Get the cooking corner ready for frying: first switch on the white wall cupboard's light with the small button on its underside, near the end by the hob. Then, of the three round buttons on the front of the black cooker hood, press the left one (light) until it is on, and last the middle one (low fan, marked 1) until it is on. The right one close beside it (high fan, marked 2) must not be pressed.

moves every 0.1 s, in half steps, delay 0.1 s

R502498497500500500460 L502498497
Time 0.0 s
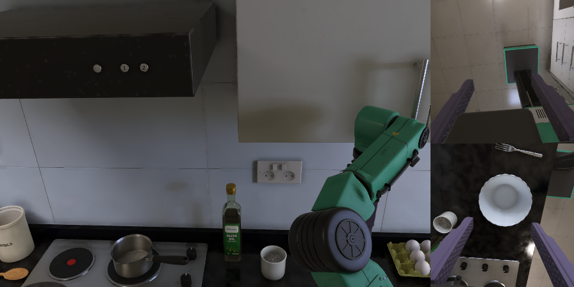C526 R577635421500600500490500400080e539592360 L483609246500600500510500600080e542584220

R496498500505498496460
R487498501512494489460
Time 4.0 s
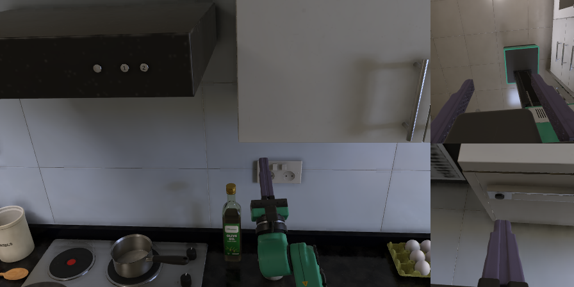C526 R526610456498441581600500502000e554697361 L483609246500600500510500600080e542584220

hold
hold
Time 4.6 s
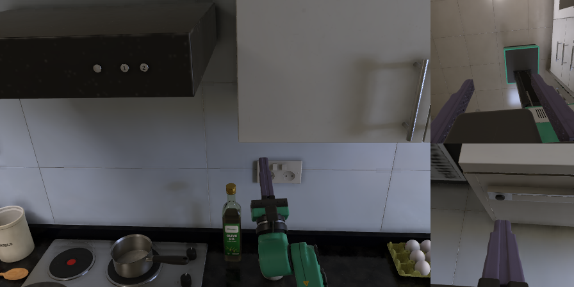C526 R527610456498441581600500503000e555697362 L483609246500600500510500600080e542584220

hold
R502496501
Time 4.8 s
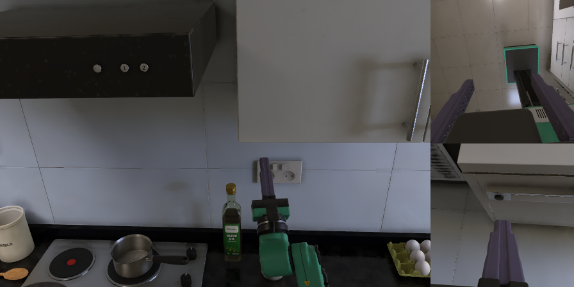C526 R527610456498441581600500503000e555697362 L483609246500600500510500600080e542584220

R496480517
R492466531
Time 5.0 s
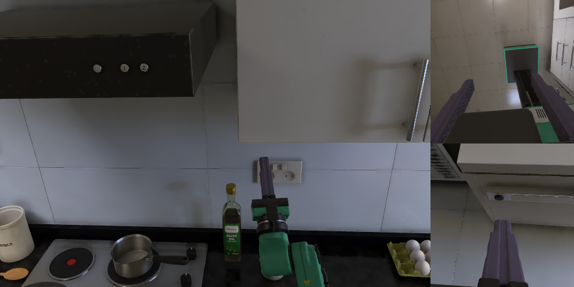C526 R526608457498441581600500503000e554696364 L483609246500600500510500600080e542584220

R493462529
R496462517
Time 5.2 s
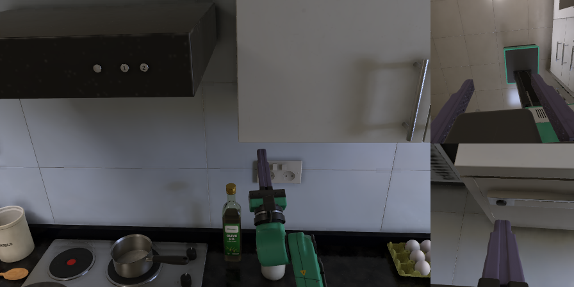C526 R525604461498441581600500502000e553693369 L483609246500600500510500600080e542584220

R500464504
R502470497
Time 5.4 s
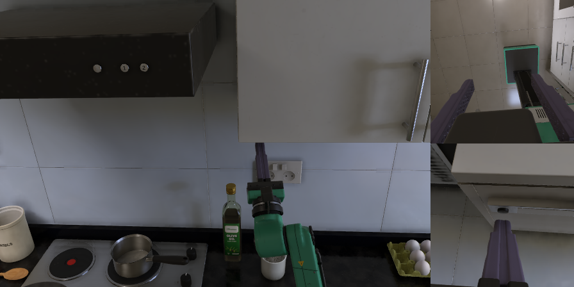C526 R525600462498441581600500502000e553691372 L483609246500600500510500600080e542584220

R503482495
hold
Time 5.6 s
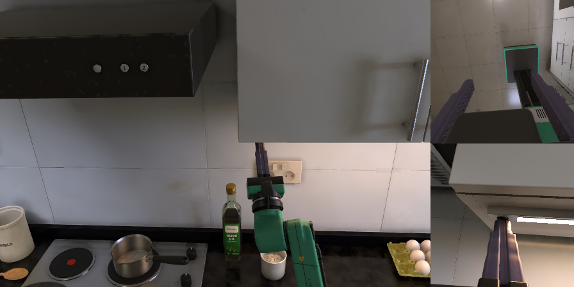C526 R525599462498442581600500502000e553690373 L483609246500600500510500600080e542584220

hold
R503504492500498500500
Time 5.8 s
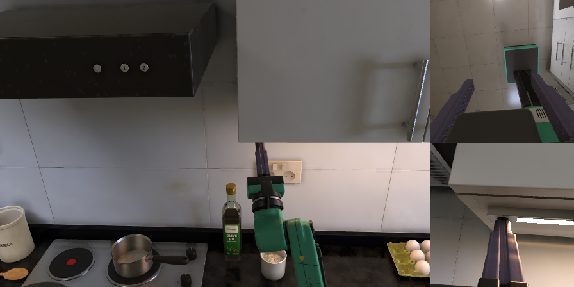C526 R525599462498442581600500503000e553690373 L483609246500600500510500600080e542584220

R501516484500496500500
R492524464497492501500
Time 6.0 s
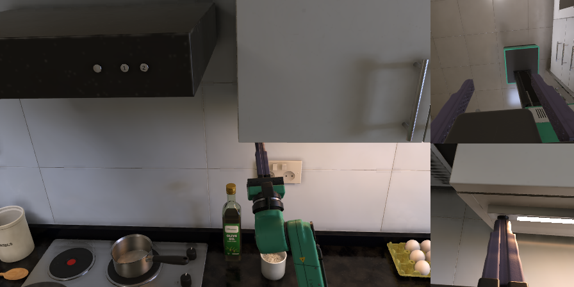C526 R525601461497442581600500504000e555691372 L483609246500600500510500600080e542584220

R480528442494488498500
R469520423494488498500
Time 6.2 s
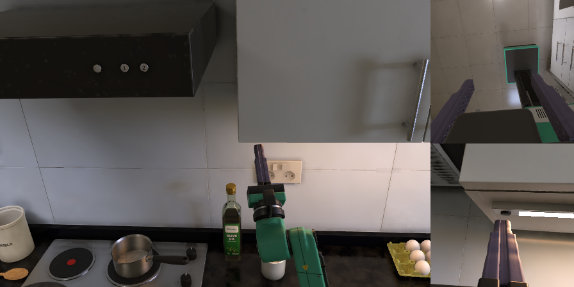C526 R522604455492444582600499509000e557694368 L483609246500600500510500600080e542584220

R459506409496488500500
R449492405496488500500e472512458
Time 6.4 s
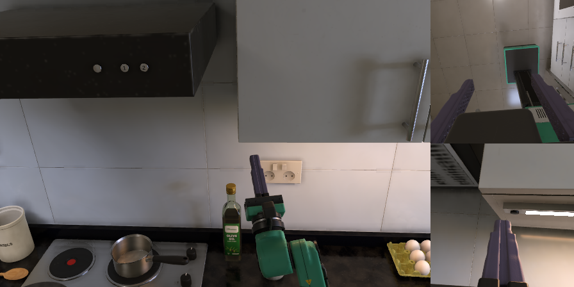C526 R518605445488445583599499513000e556697363 L483609246500600500510500600080e542584220

R446480408496490500500
R442470413496492500500
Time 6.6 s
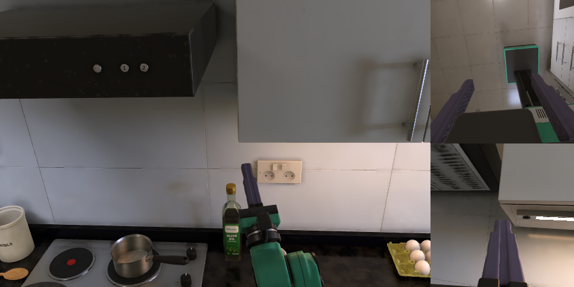C526 R512603435485447583598499517000e552697359 L483609246500600500510500600080e542584220

R441462419497492498500
R439454425497492498500
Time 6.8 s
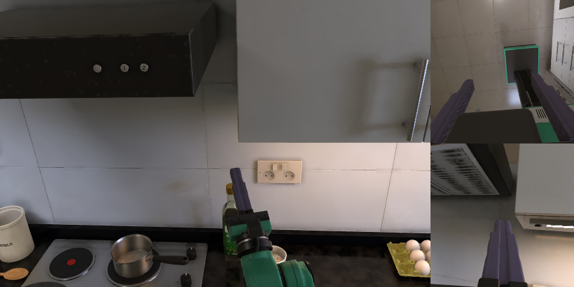C526 R505599426482448584598499520000e546695357 L483609246500600500510500600080e542584220

R438450431496490500500
R434444436496490500500
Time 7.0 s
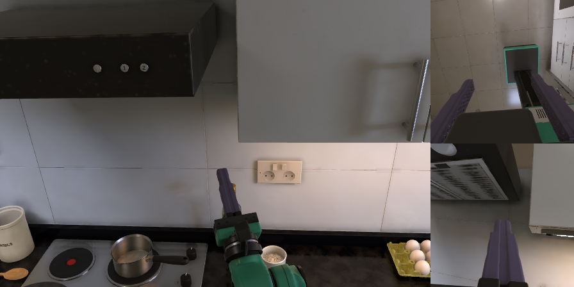C526 R497594418479450584597499523000e538692356 L483609246500600500510500600080e542584220

R433440442498492499500
R431436448498492499500
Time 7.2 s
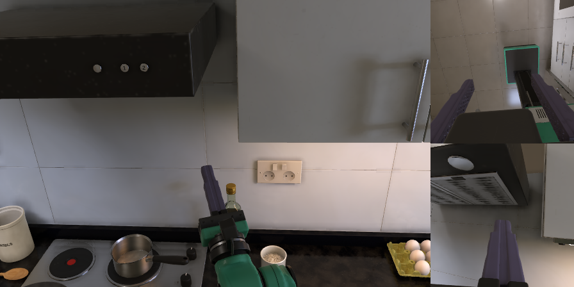C526 R490588412477451584597499526000e530686354 L483609246500600500510500600080e542584220

R430432454496490500500
R431428463497490498500
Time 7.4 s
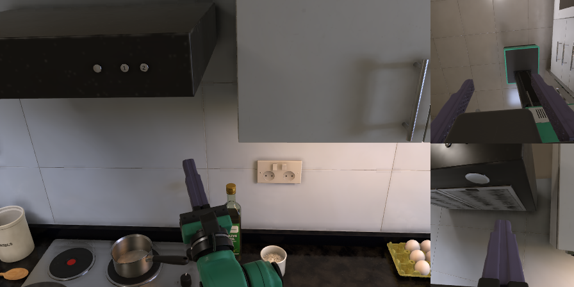C526 R481580407474453584596500529000e522678352 L483609246500600500510500600080e542584220

R432424468498490499500
R433422475497490501500
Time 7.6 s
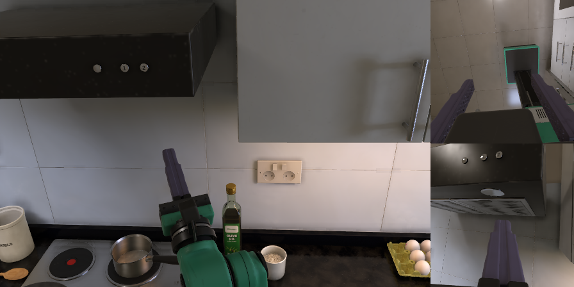C526 R473572403472454584595499532000e516669350 L483609246500600500510500600080e543584220

R430422483498490499500
R429422495498490499500
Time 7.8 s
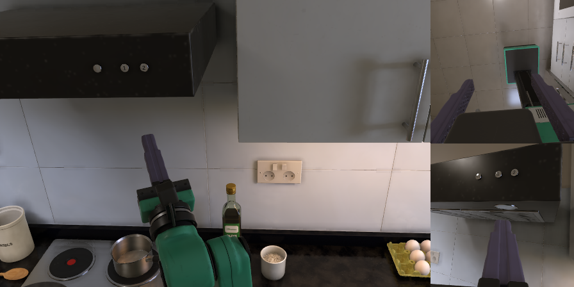C526 R465563401469455584594500534000e511659349 L483609246500600500510500600080e543584220

R433422504496490500500
R446436513496490500500
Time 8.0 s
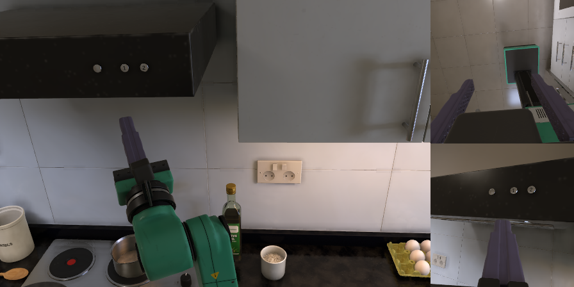C526 R458554401467457584593500537000e509647348 L483609246500600500510500600080e543584220

R464454515498490499500
R482476512
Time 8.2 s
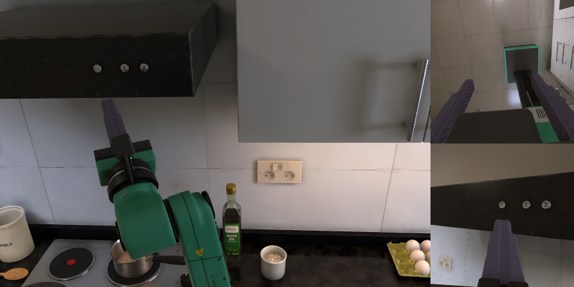C526 R453549402464458583592500539000e509640348 L483609246500600500510500600080e543584220

hold
R501500503
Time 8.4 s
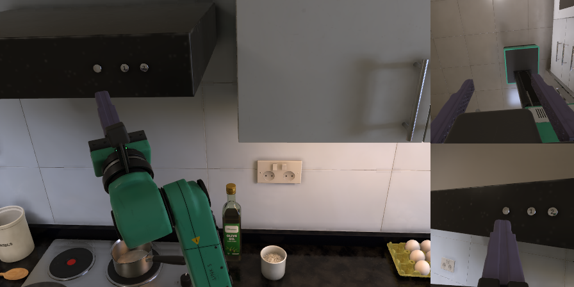C526 R453548403464458583592500540000e509639348 L483609246500600500510500600080e543584220

R502500501500498500500
R502500501
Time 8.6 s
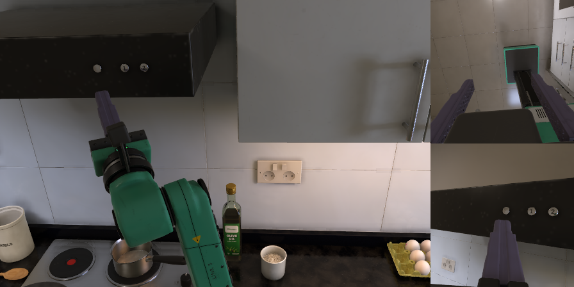C526 R453548403463458583591500541000e509639348 L483609246500600500510500600080e543584220

R498496503
R483472522
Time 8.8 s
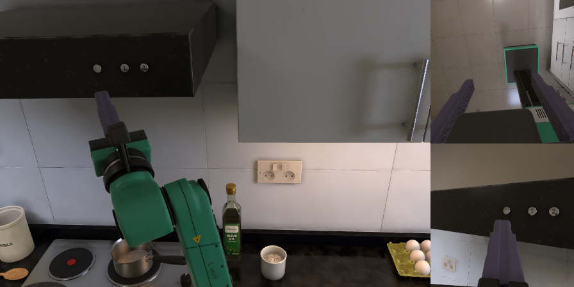C526 R452547404463458583591500541000e509638348 L483609246500600500510500600080e543584220

R467450543
R473456549
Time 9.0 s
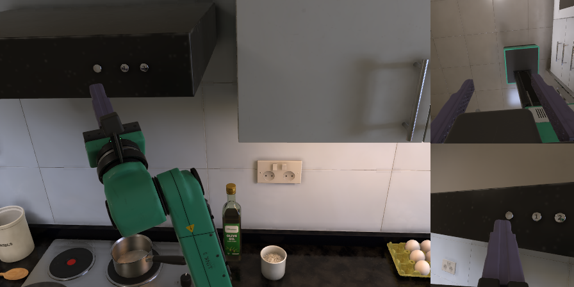C526 R448542408463458583591500540000e510629350 L483609246500600500510500600080e543584220

R486472543
R498486537
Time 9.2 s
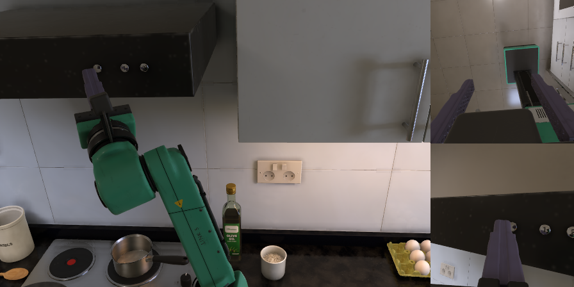C526 R446539413464458583591500540000e513623352 L483609246500600500510500600080e543584220

R503494528
R505498515
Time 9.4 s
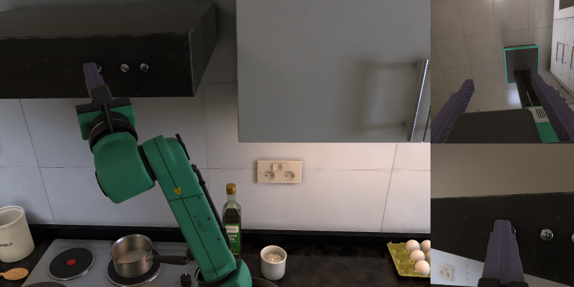C526 R446539417463458583591500541000e513621353 L483609246500600500510500600080e543584220

hold
hold
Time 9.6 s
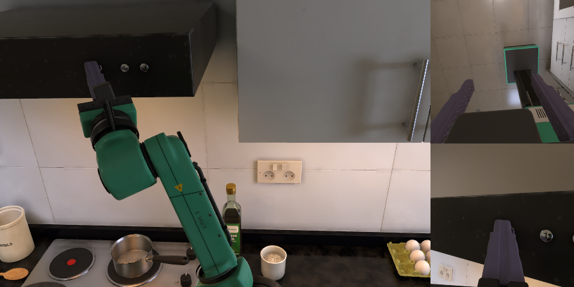C526 R446539417463458583591500541000e513621353 L483609246500600500510500600080e543584220

hold
R507500485
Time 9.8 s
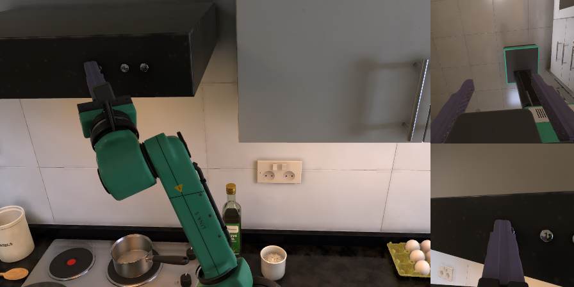C526 R446538417463458583591500541000e513621353 L483609246500600500510500600080e543584220

R513500468
R534498465
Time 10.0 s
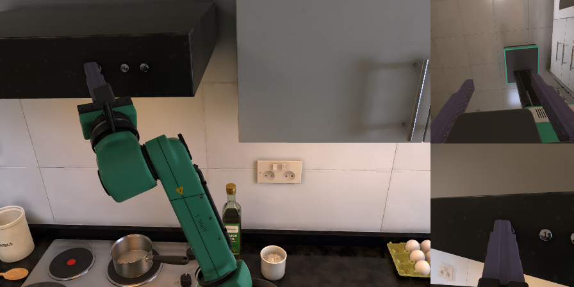C526 R447539414463458583591500541000e512624352 L483609246500600500510500600080e543584220

R552498474
R555498495e495530508
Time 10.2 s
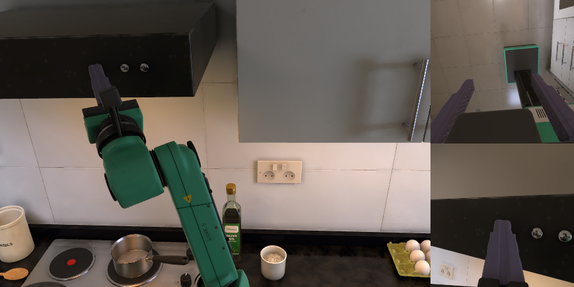C526 R452539411463458582591500541000e511628351 L482609246501600500510500600080e543584220

R548498514e501520517
R530498527
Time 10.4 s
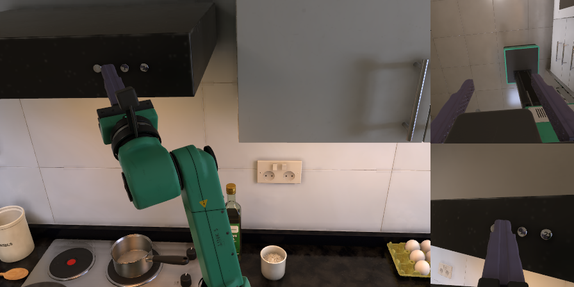C526 R457539412463458582591500541000e511631353 L483609245500600500510500600080e543584220

R514500530
R506500520
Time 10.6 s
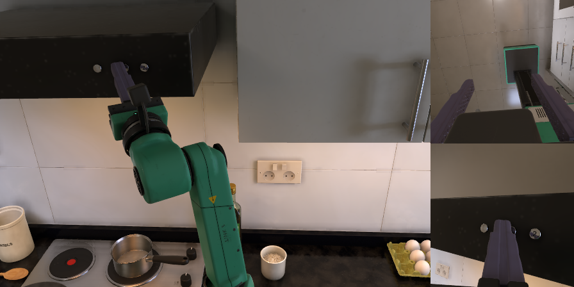C526 R459539416463458583591500541000e511631354 L483609246500600500510500600080e542584220

R501500503
R501502479
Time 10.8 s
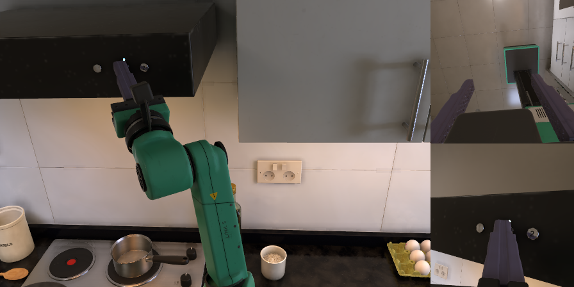C526 R459539416463457583591500541000e511631354 L483609246500600500510500600080e542584220

R503508459
R512530441
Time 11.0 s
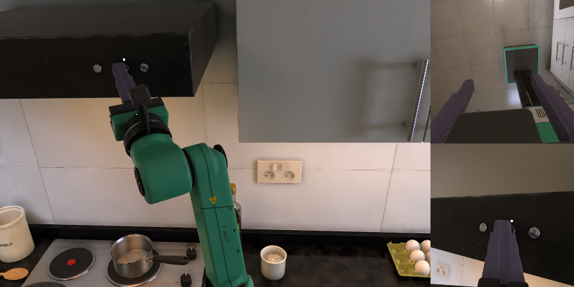C526 R458540411463458582591500541000e510633352 L483609246500600500510500600080e542584220

R519548434
R515534455
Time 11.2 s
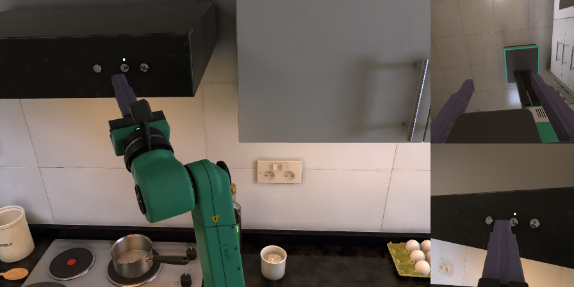C526 R460545404462457582591500541000e509640349 L483609246500600500510500600080e542584220

R508510484
hold
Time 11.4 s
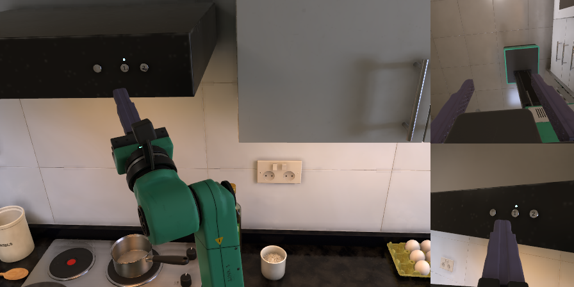C526 R461547402463457582591500541000e509642348 L483609246500600500510500600080e542584220

hold
hold
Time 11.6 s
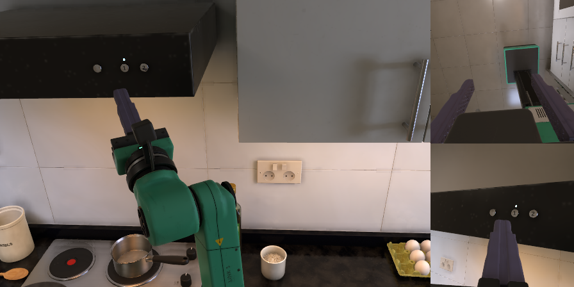C526 R461547402463458583591500541000e509642348 L483609246500600500510500600080e543584220

hold
R523526472500500500540
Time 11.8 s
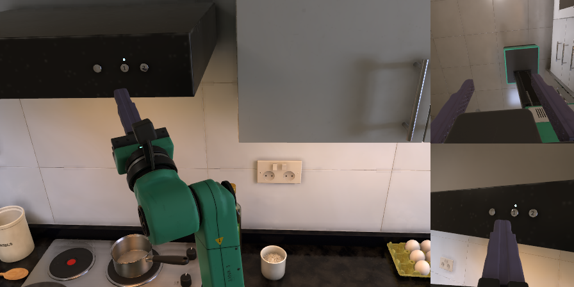C526 R461547402463458583591500541000e509642348 L483609246500600500510500600080e542584220

R542556446500500500540
R549566436500500500540e508578481
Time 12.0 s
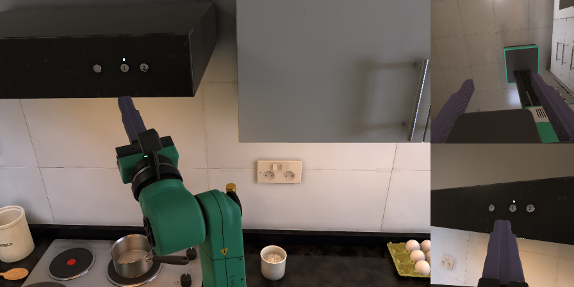C526 R465553397462457582591500541016e509649345 L483609246500600500510500600080e542584220

R545560441500500500540
R529538466499502502540
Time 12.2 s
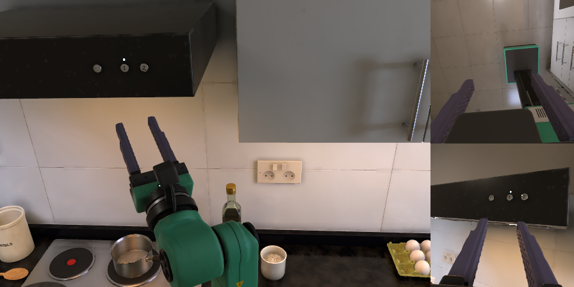C526 R470560390462457582591499542056e510658344 L483609246501600500510500600080e542584220

R513512492497502501500
hold
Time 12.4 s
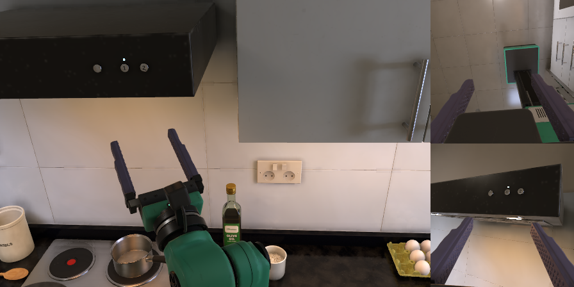C526 R471562388462457582591500541080e511659343 L483609246500600500510500600080e542584220

hold
hold
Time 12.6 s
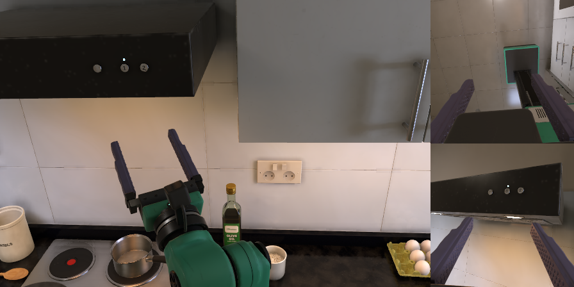C526 R471562389462458583591500541080e511659343 L483609246500600500510500600080e542584220

hold
hold
hold
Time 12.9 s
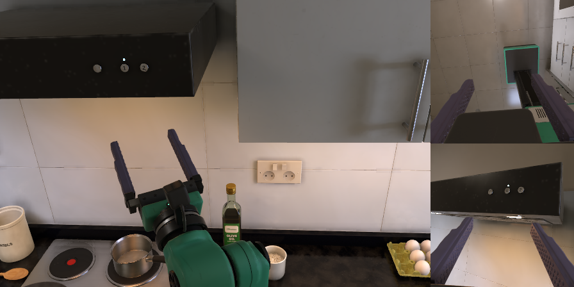C526 R471562389463458583591500541080e511659343 L483609246500600500510500600080e542584220

hold
hold
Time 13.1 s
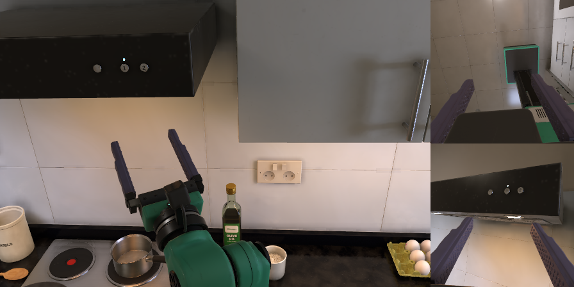C526 R471562388463458583591500541080e511659343 L483609246500600500510500600080e543584220

hold
hold
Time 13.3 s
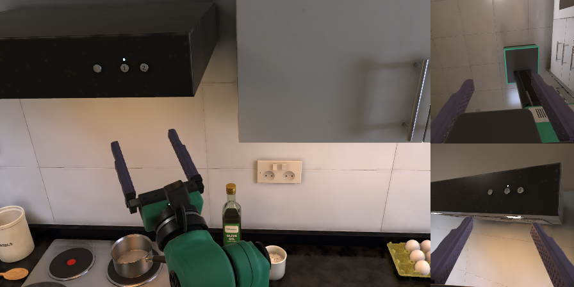C526 R471562389463458583591500541080e511659343 L483609246500600500510500600080e542584220

hold
hold
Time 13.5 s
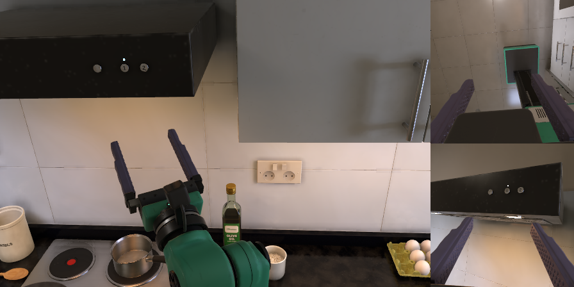C526 R471562389463458583591500541080e511659343 L483609246500600500510500600080e542584220

hold
hold
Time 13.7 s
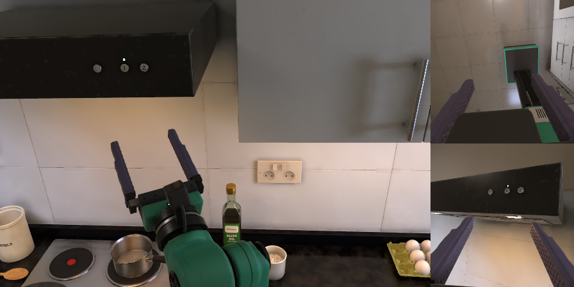C526 R471562389463458583591500541080e511659343 L483609246500600500510500600080e542584220

done
